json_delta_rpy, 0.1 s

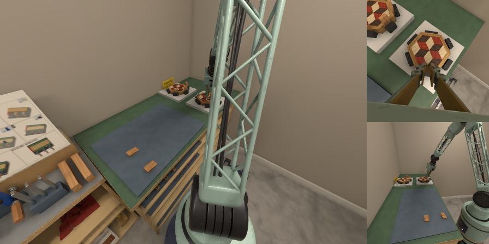R 403 -662 123, 20 -36 -91, -87 -49 0, 13. Base. Head -52 41. Camera 32 143 601, 47 -59 -66, -79 -62 0

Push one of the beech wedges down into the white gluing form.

{"arm": {"position": {"x": 1.3, "y": -1.7, "z": 7.0}, "rotation": {"roll": 0.5, "pitch": -0.2, "yaw": -1.0}}}
